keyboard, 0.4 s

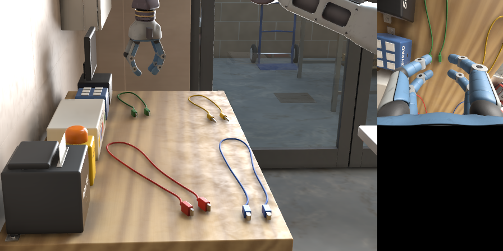R -126 401 1683, -2 100 5, 94 0 35, 32, tips 18 -24 147, 18 24 146, -18 24 146, -18 -24 146. Base. Camera 536, 0 32 95, 100 -1 0

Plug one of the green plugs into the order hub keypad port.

> f34
